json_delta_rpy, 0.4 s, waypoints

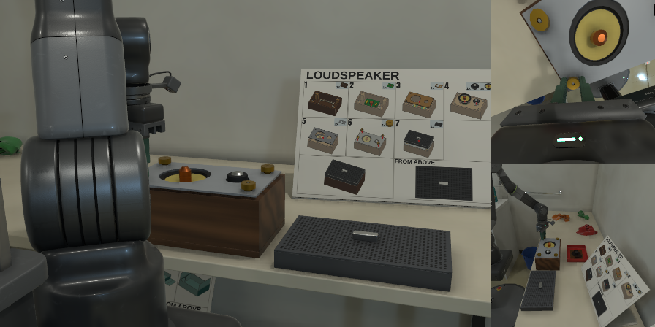R 414 156 123, 0 0 -100, -34 -94 0, 24. Base. Camera -392 -328 381, 91 32 -26, 33 -95 -1

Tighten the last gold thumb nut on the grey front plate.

{"arm": {"position": {"x": -0.2, "y": -0.3, "z": 0.4}, "rotation": {"roll": -0.5, "pitch": 0.2, "yaw": -51.8}, "grip": 0.00}, "base": {"forward": 0.0, "left": 0.1, "turn_left": 0.0}}
